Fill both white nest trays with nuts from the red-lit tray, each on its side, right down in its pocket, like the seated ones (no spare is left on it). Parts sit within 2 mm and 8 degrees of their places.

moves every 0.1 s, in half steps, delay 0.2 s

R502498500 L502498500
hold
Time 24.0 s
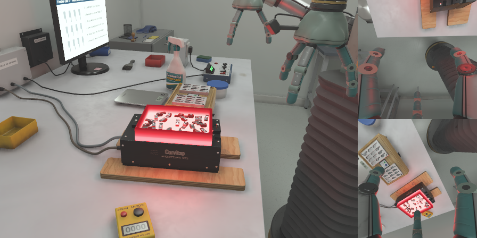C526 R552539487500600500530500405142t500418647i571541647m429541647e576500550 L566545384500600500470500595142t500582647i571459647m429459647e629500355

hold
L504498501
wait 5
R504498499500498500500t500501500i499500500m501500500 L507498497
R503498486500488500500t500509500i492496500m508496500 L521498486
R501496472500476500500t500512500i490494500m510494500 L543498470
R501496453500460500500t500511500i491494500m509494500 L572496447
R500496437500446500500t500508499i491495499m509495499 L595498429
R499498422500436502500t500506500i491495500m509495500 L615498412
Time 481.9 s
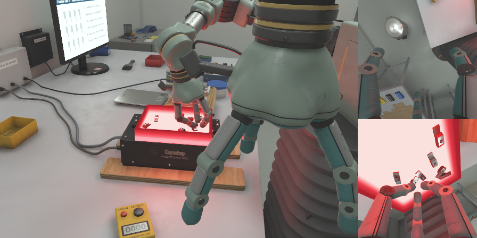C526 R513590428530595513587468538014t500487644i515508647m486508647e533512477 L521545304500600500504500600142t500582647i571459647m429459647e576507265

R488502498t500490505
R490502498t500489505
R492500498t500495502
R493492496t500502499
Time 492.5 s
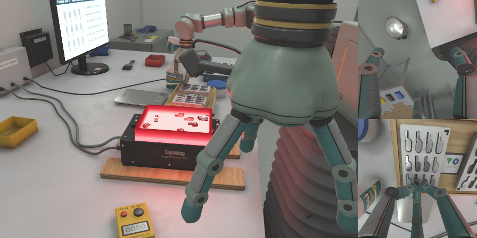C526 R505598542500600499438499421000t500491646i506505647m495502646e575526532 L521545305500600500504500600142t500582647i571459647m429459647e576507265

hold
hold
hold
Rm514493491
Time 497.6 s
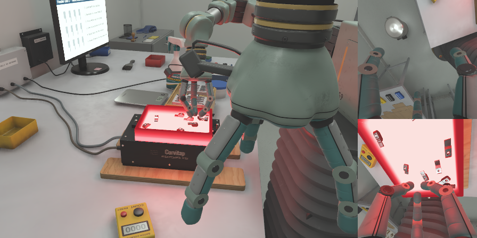C526 R512584432503595467583516554018t500483647i514508647m485508647e549517510 L521545304500600500504500600142t500582647i571459647m429459647e576507265

R504542501
R504534503500502502500
R503520505
R502508509
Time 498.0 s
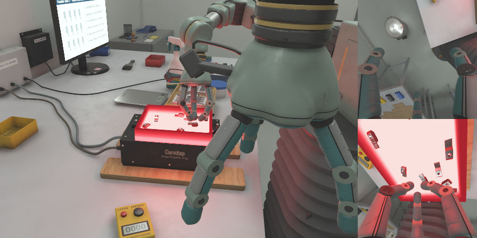C526 R512588432503595468583516553018t500483647i514508647m485508647e548520510 L521545304500600500504500600142t500582647i571459647m429459647e576507265

R502504511i503501501
R502504513i504502502
R501502515i505503503
R501502516i506504503
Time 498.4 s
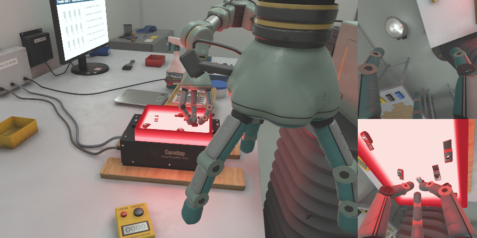C526 R512590433502594467583517553015t500483647i511506645m485508647e549521510 L521545304500600500505500600142t500582647i571459647m429459647e576507265

R501500516i507505503
R501500516i508505504
R501498516i509506504
R501494515i509505504
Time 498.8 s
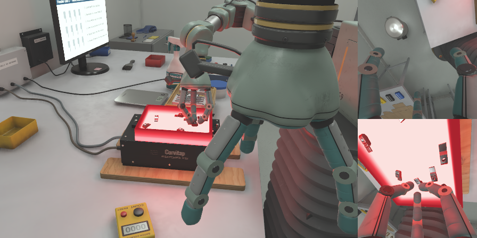C526 R512590435502594467583517553015t500483647i511506645m485508647e550521512 L521545304500600500504500600142t500582647i571459647m429459647e576507265

R502480513i502501501
R502466511502498500500i497498499
R503458505509490504500
R502456500519480506500
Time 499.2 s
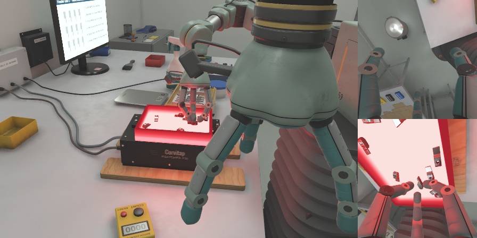C526 R512590437502595467583517553021t500483647i519511648m485508647e551521513 L521545304500600500504500600142t500582647i571459647m429459647e576507265

R503468494533464510500i498499499
R504482491542454512500
R504498491543454510500
R504506493535460507500
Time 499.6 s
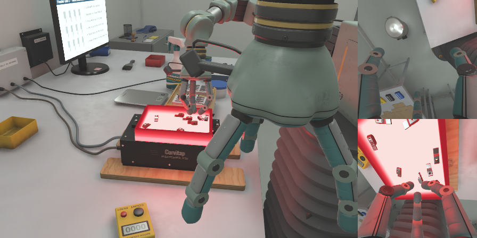C526 R512584438502597476578514562019t500483647i516509647m485508647e550515509 L521545305500600500504500600142t500582647i571459647m429459647e576507265

R502510498524474505500
R502510500514484503500
hold
hold
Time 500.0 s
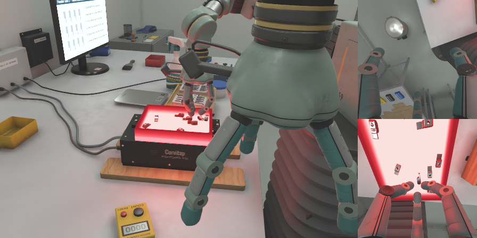C526 R512584436501600497561502580018t500483647i515509647m485508647e545507499 L521545304500600500504500600142t500582647i571459647m429459647e576507265

hold
hold
R504512503500494500500
R503522505500490500500
R503528505500490500500
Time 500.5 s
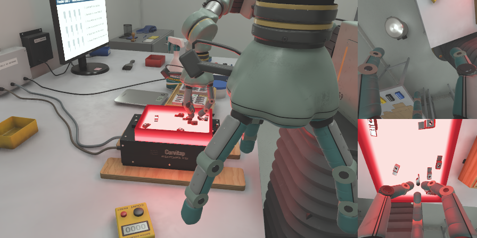C526 R512586437500600500558500582018t500483647i515509647m485508647e544507497 L521545304500600500505500600142t500582647i571459647m429459647e576507265

R503524505
R504518503
R504510503t500504500i496498500m504498500
Rt500505500i495497500
